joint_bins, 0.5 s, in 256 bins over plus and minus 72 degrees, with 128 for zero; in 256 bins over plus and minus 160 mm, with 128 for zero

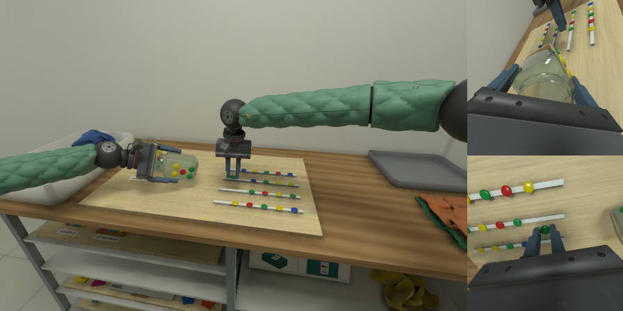R joints 108 6 -104 88 -70 78 -115, 729 225 886, -2 2 -100, -22 97 3, 19. L joints 109 88 -114 117 145 -29 72, 699 425 900, 55 -76 -34, -71 -22 -66, 100. Torso joints 475. Camera 148 35 1264, 85 27 -45, 31 -95 0

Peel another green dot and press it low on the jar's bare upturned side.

122 117 144 107 139 131 95 0 128 128 128 128 128 128 128 208 128
